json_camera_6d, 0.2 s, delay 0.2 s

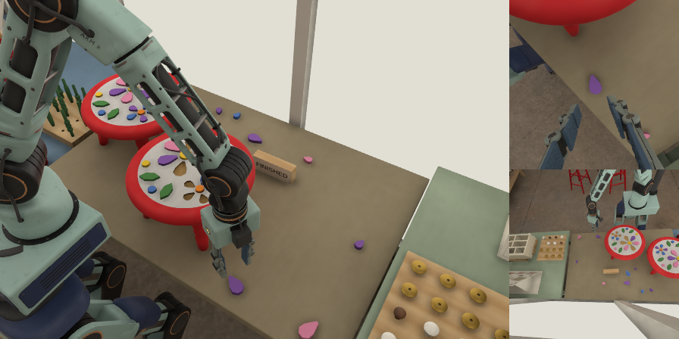R -44 196 888, 0 68 73, 85 -38 36, 47. Base. Camera 917, -1 -69 -73
{"arm": {"position": [-0.044, 0.196, 0.888], "rotation": [-0.523, -0.622, 0.583, 0.852, -0.384, 0.355], "gripper": 0.047}, "base": [0.000, 0.000, 0.000]}

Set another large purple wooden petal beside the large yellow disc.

{"arm": {"position": [-0.043, 0.250, 0.945], "rotation": [-0.543, -0.607, 0.580, 0.840, -0.400, 0.368], "gripper": 0.047}, "base": [0.000, 0.000, 0.000]}
